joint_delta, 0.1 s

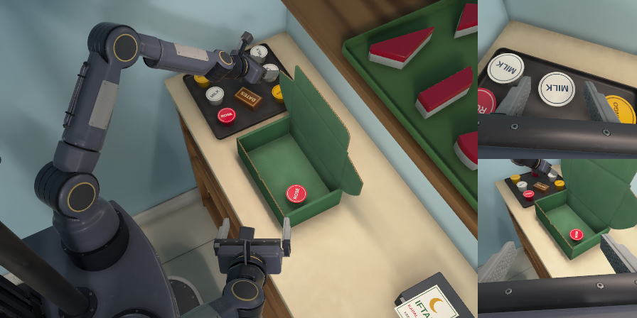R joints -3 -8 -2 128 53 39 75, 389 -97 286, 47 72 -50, 87 -49 10, 110. L joints 26 48 6 80 44 -10 113, 689 441 64, 76 20 -62, 26 -97 0, 68. Torso joints 520. Base. Camera 230 -465 1194, 18 49 -85, 90 -44 -6

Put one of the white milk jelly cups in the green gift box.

L513545515459486495498500 B500500500
